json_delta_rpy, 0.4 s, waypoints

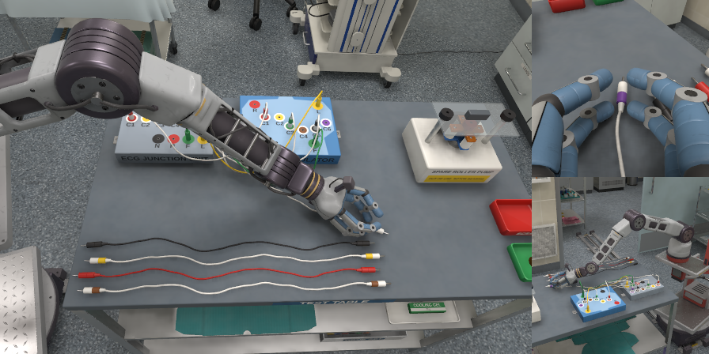R 1111 -324 31, 72 -57 -40, -63 -78 -1, 13, tips 18 -14 147, 18 14 147, -18 14 146, -18 -15 146. Base. Camera 705 -570 767, 25 49 -84, 93 -35 8

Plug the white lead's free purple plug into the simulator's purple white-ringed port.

{"arm": {"position": {"x": 2.5, "y": -3.0, "z": 5.8}, "rotation": {"roll": -0.8, "pitch": -0.3, "yaw": -0.8}, "thumb": {"thumb_x": 0.0, "thumb_y": 0.2, "thumb_z": -0.4}, "index": {"index_x": 0.0, "index_y": 0.1, "index_z": -0.2}, "middle": {"middle_x": 0.0, "middle_y": -0.1, "middle_z": 0.0}, "ring": {"ring_x": 0.0, "ring_y": -0.6, "ring_z": 0.4}}}
